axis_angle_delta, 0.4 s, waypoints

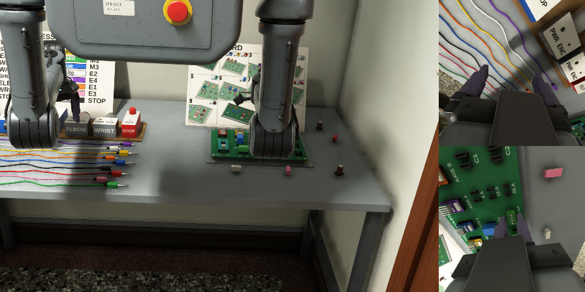R 387 -292 58, 1 0 -100, -100 1 -1, 23. L 380 320 103, 0 0 -100, 64 -77 0, 94. Base. Camera -847 -104 696, 88 -4 -47, -1 -100 5

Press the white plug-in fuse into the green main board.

right position: -8.0 7.7 0.4; rotation: 0.15 0.18 -0.97 1.5; gripper: 2.6
left position: 0.0 0.0 0.0
